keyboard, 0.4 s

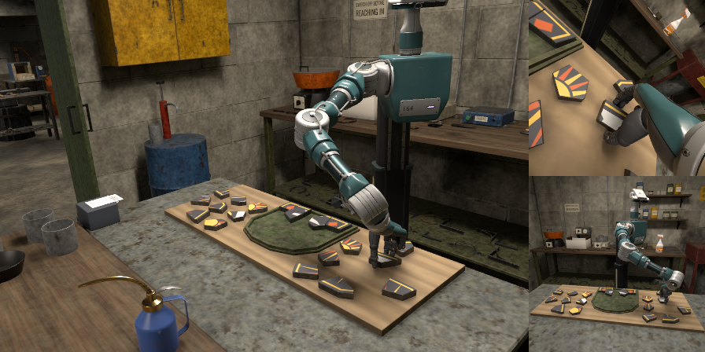R 283 598 1032, 0 100 0, 69 0 72, 58, tips 15 10 125, 24 83 126, 7 83 126, -10 40 66, -21 39 59. Base. Camera 636, -2 32 95, 100 6 0

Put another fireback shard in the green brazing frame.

> x28 thumb 0 8 0 index 0 -6 0 middle 0 -3 -1
